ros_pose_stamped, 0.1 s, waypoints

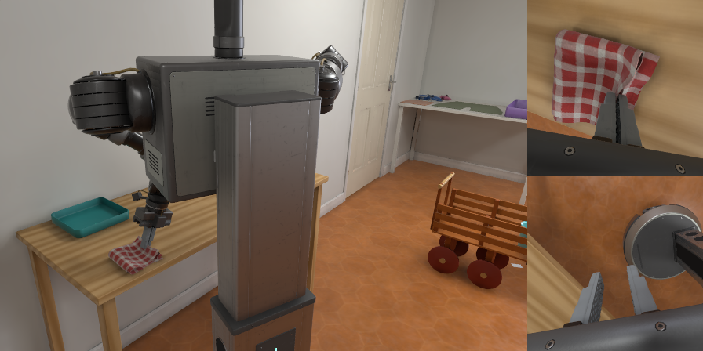R 284 -318 163, 0 7 -100, -100 4 0, 30. L 380 135 37, -2 33 -94, 29 -90 -32, 2. Base. Camera -717 381 692, 79 -49 -36, -52 -85 3
right_pose: {position: {x: 0.2844, y: -0.3180, z: 0.1627}, orientation: {x: -0.694, y: 0.720, z: 0.023, w: 0.023}}
right_gripper: {position: 0.0300}
left_pose: {position: {x: 0.3799, y: 0.1354, z: 0.0374}, orientation: {x: -0.975, y: -0.144, z: -0.016, w: 0.168}}
left_gripper: {position: 0.0022}
base: {forward: 0.0000, left: 0.0000, turn_left: 0.000}

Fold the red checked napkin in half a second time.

right_pose: {position: {x: 0.2839, y: -0.3183, z: 0.1632}, orientation: {x: -0.692, y: 0.721, z: 0.024, w: 0.022}}
left_pose: {position: {x: 0.3801, y: 0.1352, z: 0.0357}, orientation: {x: -0.975, y: -0.144, z: -0.017, w: 0.166}}
left_gripper: {position: 0.0005}
